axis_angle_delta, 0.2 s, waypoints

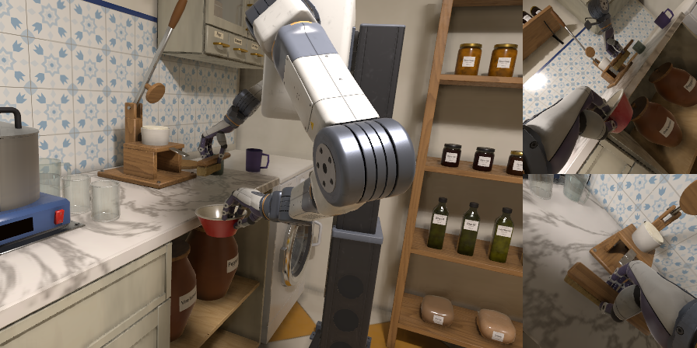R 373 -262 985, 0 0 -100, 100 7 0, 30, tips 14 23 124, 20 68 125, 4 67 126, -14 66 121, -28 63 109. L 175 67 900, 57 -23 -79, -56 59 -58, 0, tips 14 -39 124, 20 -53 125, 2 -51 125, -13 -53 121, -28 -47 108. Camera -76 907 1216, 22 -95 -21, -97 -24 7

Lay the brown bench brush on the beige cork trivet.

right position: 1.6 -5.2 1.5; rotation: -0.13 -0.20 -0.97 1.3; gripper: 1.5; thumb: 0.0 3.8 -1.6; index: 0.0 -2.3 -0.8; middle: 0.1 -1.2 -0.4; ring: 0.1 -0.5 -0.1; little: 0.0 0.0 0.0
left position: 2.9 2.3 3.5; rotation: 0.01 -0.19 0.98 3.9; gripper: 0.0; thumb: -0.3 -3.3 -1.7; index: -0.1 2.3 -1.2; middle: 0.4 1.2 -0.7; ring: 0.1 0.3 -0.1; little: 0.4 0.1 -0.1
